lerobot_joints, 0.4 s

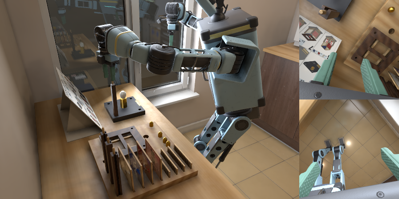R joints 113 67 -66 135 -66 108 -107, 300 -278 347, 0 0 -100, 0 -100 0, 110. L joints 117 33 -87 71 95 -100 -90, 583 248 317, 0 0 -100, -79 62 0, 44. Torso joints 476. Base. Camera 278 1229 757, 10 -87 -49, -99 -11 -1
{"right_j1.pos": 113.4, "right_j2.pos": 66.7, "right_j3.pos": -66.1, "right_j4.pos": 135.5, "right_j5.pos": -66.0, "right_j6.pos": 108.3, "right_j7.pos": -106.6, "right_grip.pos": 100, "left_j1.pos": 116.8, "left_j2.pos": 33.2, "left_j3.pos": -87.4, "left_j4.pos": 70.6, "left_j5.pos": 95.1, "left_j6.pos": -100.2, "left_j7.pos": -90.1, "left_grip.pos": 40, "t1.pos": 476.0, "forward.pos": 0.0, "left.pos": 0.0, "turn_left.pos": 0.0}

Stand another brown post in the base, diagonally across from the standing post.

{"right_j1.pos": 113.6, "right_j2.pos": 66.6, "right_j3.pos": -66.0, "right_j4.pos": 135.5, "right_j5.pos": -65.8, "right_j6.pos": 108.5, "right_j7.pos": -106.5, "right_grip.pos": 100, "left_j1.pos": 117.3, "left_j2.pos": 47.6, "left_j3.pos": -89.5, "left_j4.pos": 73.2, "left_j5.pos": 94.1, "left_j6.pos": -100.1, "left_j7.pos": -75.1, "left_grip.pos": 40, "t1.pos": 475.4, "forward.pos": 0.1, "left.pos": -0.1, "turn_left.pos": 0.0}
